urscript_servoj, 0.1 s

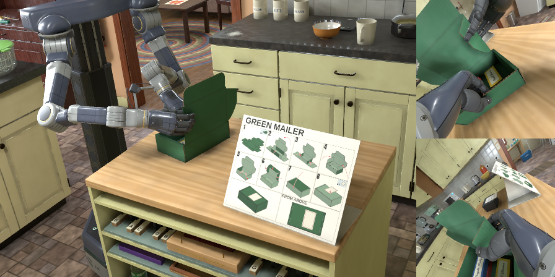R joints 39 52 -61 67 106 -45 18, 632 -69 170, -6 96 -26, 100 4 -6, 43, tips 14 14 124, 21 73 125, 4 72 125, -12 73 121, -27 77 109. L joints 2 30 -50 99 -8 -88 46, 490 -11 57, 12 -1 -99, -99 4 -12, 0, tips 15 -41 124, 21 -52 125, 2 -51 125, -13 -50 121, -28 -51 110. Torso joints 601. Base. Camera 1872 -1029 885, -68 57 -46, 68 73 -9
servoj([0.6800, 0.9008, -1.0633, 1.1716, 1.8577, -0.7770, 0.3122]) # right
rq_move(140) # right
set_thumb([0.014, 0.014, 0.124]) # right
set_index([0.021, 0.073, 0.125]) # right
set_middle([0.004, 0.072, 0.125]) # right
set_ring([-0.012, 0.073, 0.121]) # right
set_little([-0.027, 0.077, 0.109]) # right
servoj([0.0393, 0.5250, -0.8812, 1.7358, -0.1467, -1.5384, 0.8088]) # left
rq_move(255) # left
set_thumb([0.015, -0.041, 0.124]) # left
set_index([0.021, -0.052, 0.125]) # left
set_middle([0.002, -0.051, 0.125]) # left
set_ring([-0.013, -0.050, 0.121]) # left
set_little([-0.028, -0.051, 0.110]) # left
set_torso([0.601])
set_base([0.000, 0.000, 0.0000])

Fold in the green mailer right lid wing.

servoj([0.6690, 0.9021, -1.0602, 1.1717, 1.8553, -0.7670, 0.3125]) # right
rq_move(151) # right
set_thumb([0.015, 0.014, 0.125]) # right
set_index([0.021, 0.068, 0.125]) # right
set_middle([0.004, 0.067, 0.125]) # right
set_ring([-0.012, 0.068, 0.121]) # right
set_little([-0.027, 0.073, 0.109]) # right
servoj([0.0417, 0.5072, -0.8873, 1.7097, -0.1550, -1.5185, 0.8233]) # left
set_thumb([0.022, -0.083, 0.097]) # left
set_index([0.019, -0.031, 0.114]) # left
set_middle([0.005, -0.039, 0.118]) # left
set_ring([-0.012, -0.045, 0.119]) # left
set_little([-0.027, -0.049, 0.109]) # left
set_base([0.000, 0.000, -0.0001])
